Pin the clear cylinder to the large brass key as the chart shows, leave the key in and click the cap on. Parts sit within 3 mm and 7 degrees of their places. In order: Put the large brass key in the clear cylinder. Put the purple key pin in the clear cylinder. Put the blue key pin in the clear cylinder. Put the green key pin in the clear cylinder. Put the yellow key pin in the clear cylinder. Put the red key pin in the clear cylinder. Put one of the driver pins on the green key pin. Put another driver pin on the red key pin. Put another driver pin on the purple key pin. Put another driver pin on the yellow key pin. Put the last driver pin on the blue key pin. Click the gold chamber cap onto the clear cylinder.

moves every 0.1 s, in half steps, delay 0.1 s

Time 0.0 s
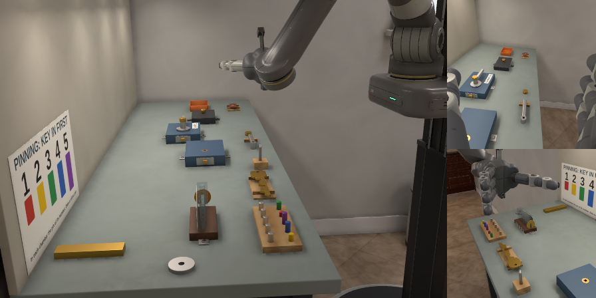C517 R518541603489507599599498511152t500408676i530590678m500590678r470590678e584457535

hold
Ri500503499r500503499
Ri500513494r500513494
Ri500520490r500520490
Ri500528483r500528483
Ri500521485r500521485
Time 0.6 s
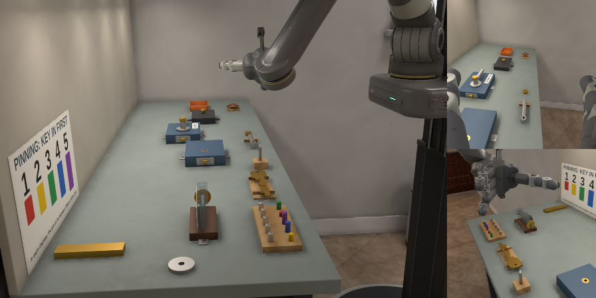C517 R518541603489507599599498511152t500407676i530611668m500590678r470611668e584457535

Ri500511491r500511491
Ri500505496r500505496
hold
Rt500501500i500507494m500499500r500507494
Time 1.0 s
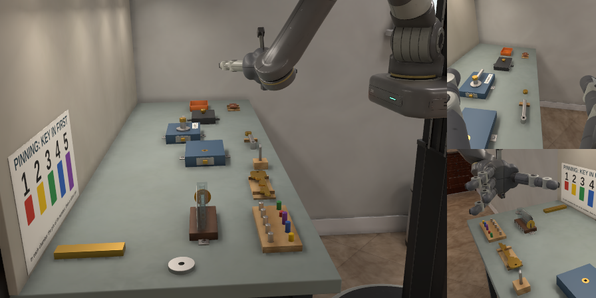C517 R518541603489507599599498511152t500407676i530620661m500590678r470620661e584457535

R498512492498510504500t500509500m500491500
R497530480494524508500t500512500i500503497m500488500r500503497
R493546468492540514500t500511499m500489499
R493556464488552520500t500509499m500490499
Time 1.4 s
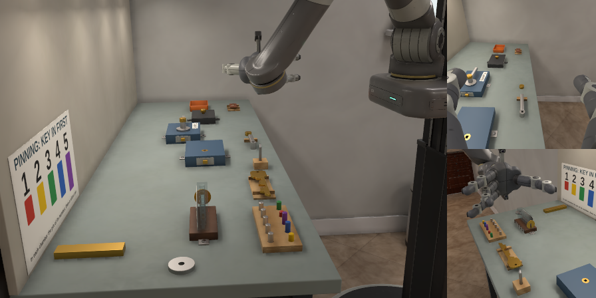C517 R518547598506510599600504494136t500419676i530624657m500578678r470624657e577464532

R493558464485558522500t500507500m500489500
R493556468483562522500t500507500m500488500
R493552472483562522500t500507500m500488500
R495548474483562522500t500507500m500488500
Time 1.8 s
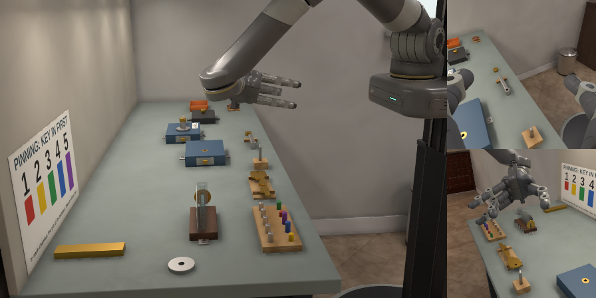C517 R517560590546525585584517449114t500427676i530625657m500564678r470625657e562480534

R497546478483562522500t500508500m500488500
R497546480483562524500t500508499m500488500
R497546480483562524500t500509499m500490500
R496546482483562524500t500509500m500495500
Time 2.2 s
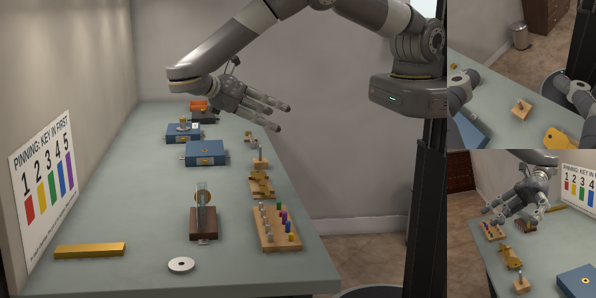C517 R517571584573544552548521415091t500436676i530625657m500550678r470625657e550489545

R498546482483564524500t500509500m500497500
R500546482483562522500t500510500
R500550482483562524500t500510500e487492544
R502554482483564524500t500502500i500499501m500493499r500499501e495488532
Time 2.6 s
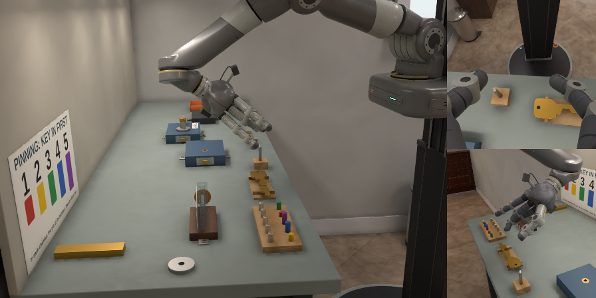C517 R517583579579560509501514401078t500446676i530625657m500547678r470625657e545490557

R502558482483562524500t500510499i500494505m500480497r500494505
R504564482485562524500t500503500i500500501m500496500r500500501
R502568482487556522500t500503500i500502499m500507501r500502499
R502568486490544518500e498506500
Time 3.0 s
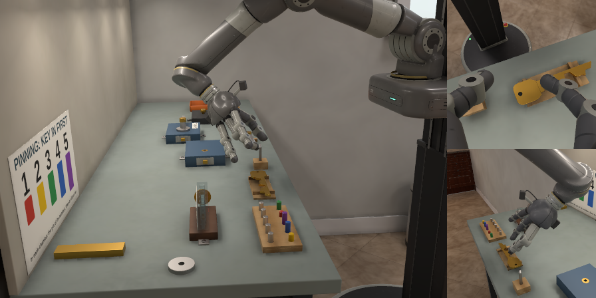C517 R517597573564571469456501410065t500451676i530624658m500540678r470624658e544488562

R502564490494526512500e496516494
R502552494498510508500e492522496
R502534496i500501499r500501499
hold
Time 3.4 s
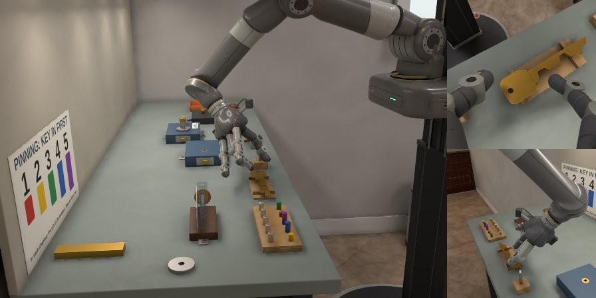C517 R517608571556573460446495416072t500451676i530623658m500546678r470623658e543493561

hold
hold
R500502502
R498514506
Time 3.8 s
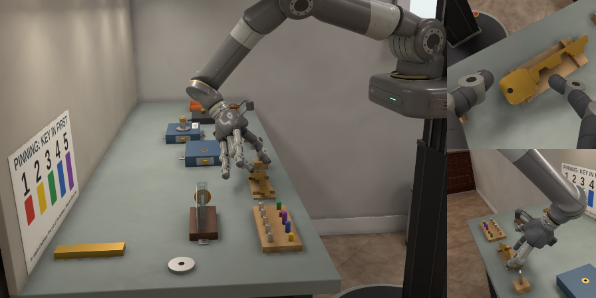C517 R517609571555573460446495416072t500451676i530623658m500546678r470623658e543493561

R496526508
R498526506
R500518502
R500510502
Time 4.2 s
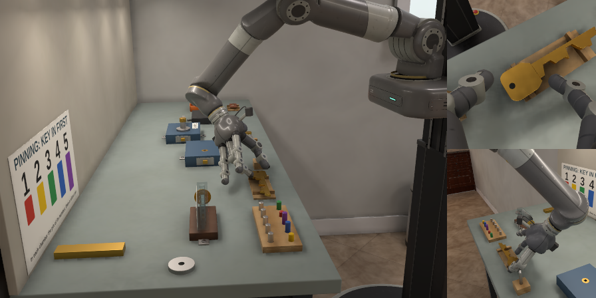C517 R517614572556573460446495416072t500451676i530623658m500546678r470623658e541497563

hold
hold
hold
R502504496
R504510494502498500500
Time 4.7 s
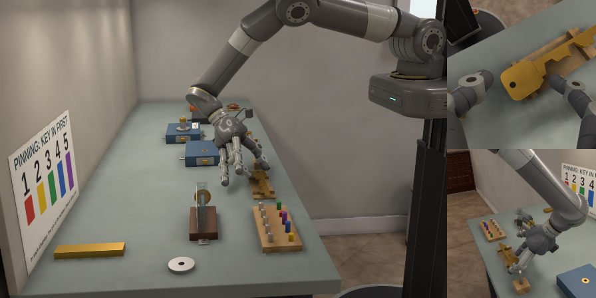C517 R516614573555573460446495416072t500451676i530623658m500546678r470623658e541498563

R504512496
R502510496
hold
hold
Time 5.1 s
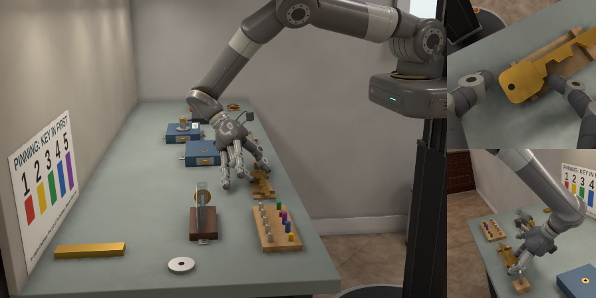C517 R517617572556573461447496416072t500451676i530623658m500546678r470623658e541499562

hold
Rt500508500m500492500
Rt500512500m500488500
Rt500501500m500499500
Rt500506499i500500499m500492498r500500499
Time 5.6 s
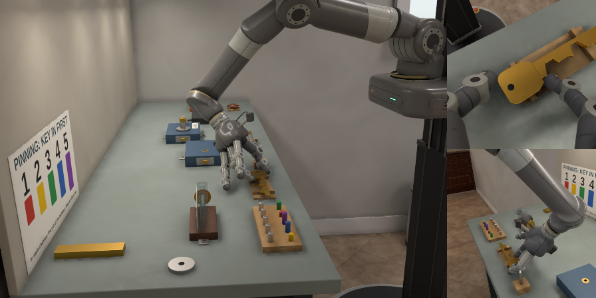C517 R517617572556573461447496416059t500458676i530623658m500540678r470623658e541499562

Rt500512498i500497503m500481496r500497503
Rt500521496i500494505m500470492r500494505
Rt500520495i500492506r500492506e498498508
Rt500521495i500492506m500471492r500492506e497486526
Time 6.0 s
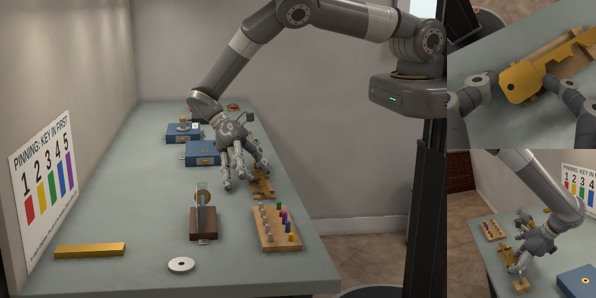C517 R517617572556573461447496416054t500460676i530616664m500537677r470616664e541498562

Ri500492506r500492506e497476544
R500500502i500492505r500492505e497476552
Rr500494504e499478552
Re499482552
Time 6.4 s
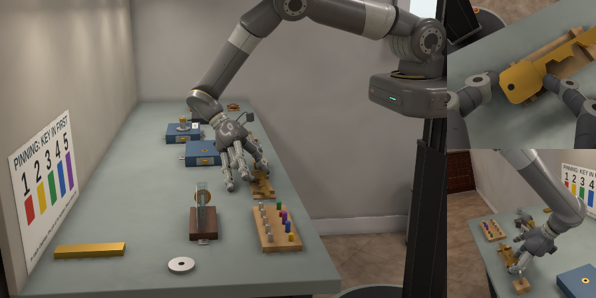C517 R517617572556573461447496415054t500460676i530606671m500537677r470609669e540493573

Ri500495503r500494503e499486552
Ri500494503r500495503e501488552
Re501492550
Ri500496502m500470491r500493504e501496550
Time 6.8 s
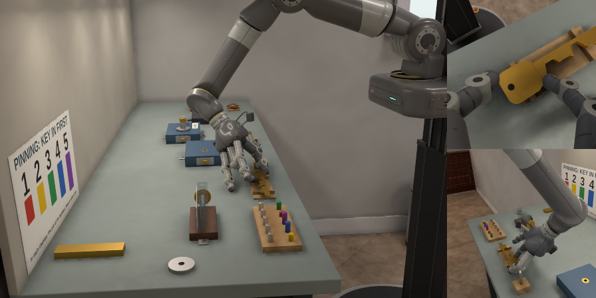C517 R517617572556573461447495415054t500460676i530600674m500537677r470608670e541490584

Ri500496502r500494504e503496550
Re503500550
Re503502550
Ri500498500r500497502e503506550
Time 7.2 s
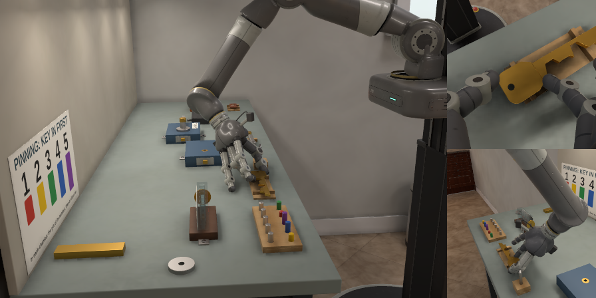C517 R517617572555574461447495415054t500460676i530597676m500537677r470607671e542489596

R502500500500500500500e507500544
R502496500500500512500i500499500r500498501e515474528
R504492498501498526500
R506488498501498534500
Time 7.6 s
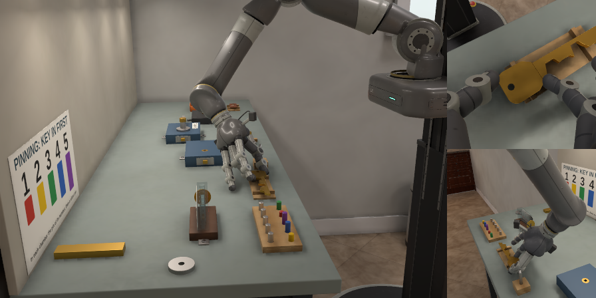C517 R517616572548579461448490415054t500460676i530595676m500537677r470605672e545484602

R506488498499498538500r500498501
R506488500499498538500
R506488500499498538500r500497502
R506490500501498538500
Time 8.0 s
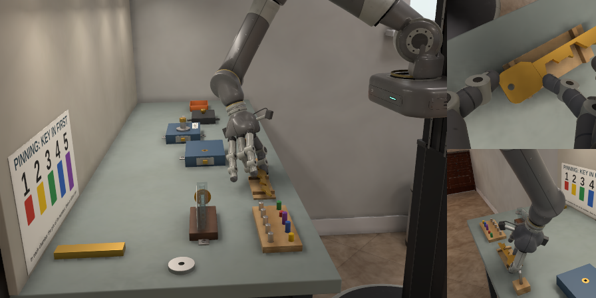C517 R518614571524589462454476414054t500460676i530595676m500537677r470603673e555469606

R508490500501498538500
R508490500499498538500r500500499
R508492502499498540500
R508494502499498540500r500500499
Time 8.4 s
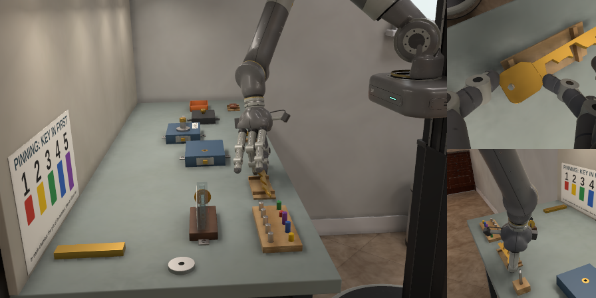C517 R519612571497593462465464414054t500460676i530595676m500537677r470601673e564461614

R510496500499498538500r500495502
R510496500499498538500r500494503
R510496502499498538500r500494503
R510498502499498538500
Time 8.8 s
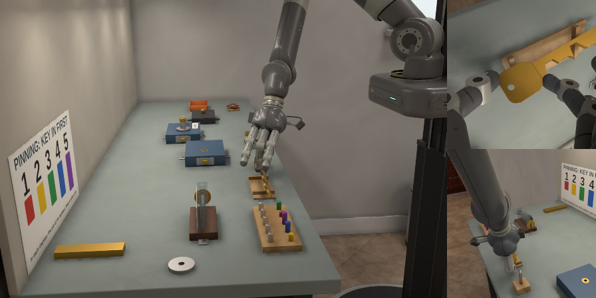C517 R521612571472588463478456413054t500460676i530595676m500537677r470597676e573464634

R508500500497498540500
R508502500497498540500
R510502500499498540500
R510502498499498540500
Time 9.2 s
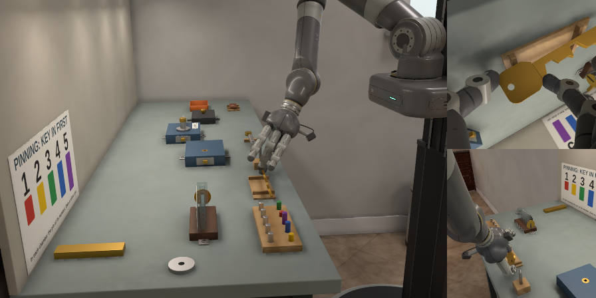C517 R523611572448576462493452413054t500460676i530595676m500537677r470595676e581482656

R510504498499498538500e542616581
R510506500499498534500
R508506500499500526500
R504504498500500516500
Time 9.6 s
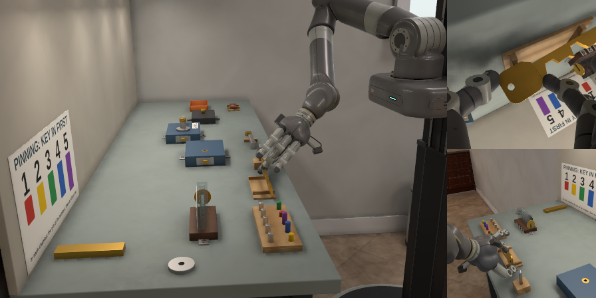C517 R524612571431561461506451413054t500460676i530595676m500537677r470595676e589504670

R502502498500500508500
hold
hold
R500500500500500500500t500519495m500472492
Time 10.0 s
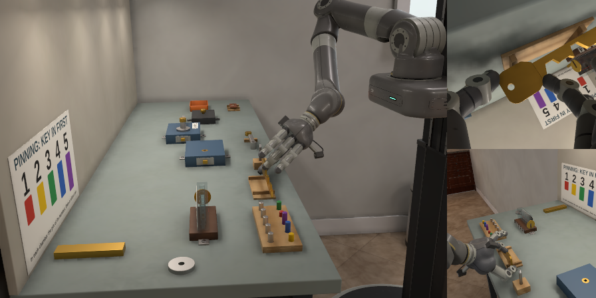C517 R524612571429558461508451413054t500460676i530595676m500537677r470595676e591507671

R500502500t500509498m500486497
Rt500499500m500500501
Rt500498500m500501500
Rt500497500m500502500
Rt500496500m500503500
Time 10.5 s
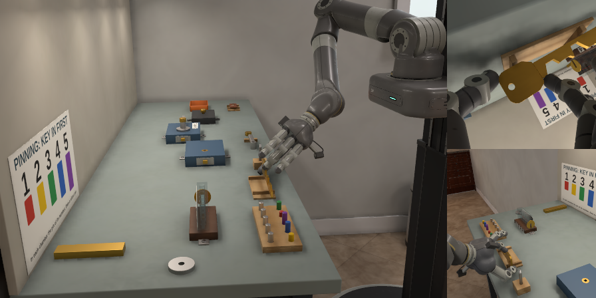C517 R524612571429558461508451413059t500458676i530595676m500540678r470595676e591507671

Rm500502500
hold
hold
R504494506500492500500
R512488512500480500500
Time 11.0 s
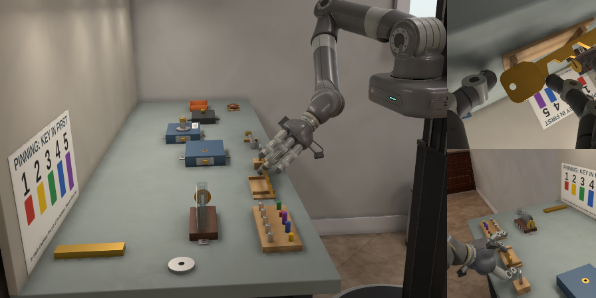C517 R525612571429558460509451413064t500455676i530595676m500543678r470595676e592506672

R516486516498476496500i500505497r500505497
R516486518496480490500i500513493r500513493
R510482514491500478500i500517491m500501500r500519489
R502478506485526462500i500520487r500520488
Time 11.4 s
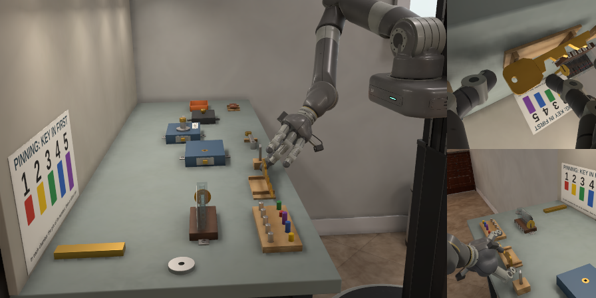C517 R528609575439561450518449416064t500455676i530603672m500543678r470603672e600495672

R498478500483540452500i500516489r500516489
R496478498483544448500i500511491r500510492
R496476498483544448500i500506495r500505495
R494476498483544448500i500503497r500503497
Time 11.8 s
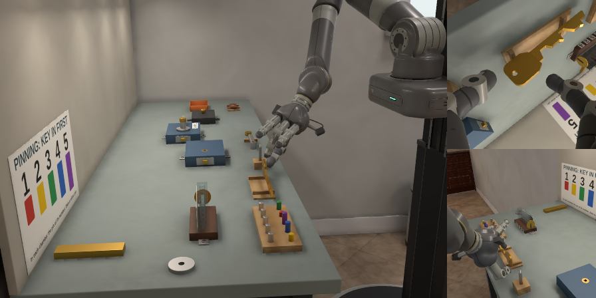C517 R528604575450576458472440425065t500455676i530622659m500543678r470622660e593473657

R490478496483544448500r500503497
R486480492483544448500r500503497
R484486490483542448500r500503497
R482490486483540450500i500501500r500503497e459454393
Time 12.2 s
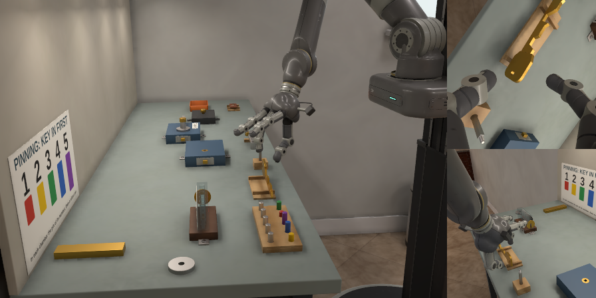C517 R526600574469587461427452451065t500455676i530624657m500543678r470619662e585455634

R482494486483540452500r500503497e458476411
R484502488485542450500r500503497e454494427
R488508490485538454500r500507494e453510447
R492512492487532462500e461516467
